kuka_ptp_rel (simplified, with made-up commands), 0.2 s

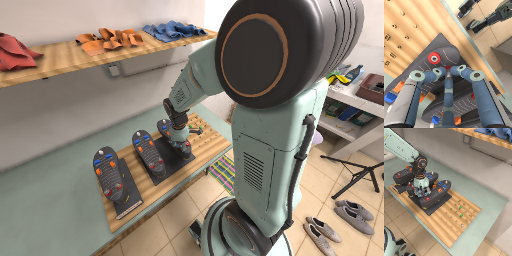R joints 2 6 126 1 41 -110, 356 -10 176, 0 0 -100, -31 95 0, 13, tips 0 -13 146, 13 6 146, -13 10 147. Torso joints 285. Base. Camera 34 163 714, 53 -40 -75, -60 -80 0

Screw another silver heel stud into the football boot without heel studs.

PTP_REL {A1 -0.07, A2 0.06, A3 0.00, A4 0.02, A5 -0.09, A6 22.49}
GRIP(0.0)
SET_thumb({thumb_x 0.0, thumb_y 1.0, thumb_z -0.8})
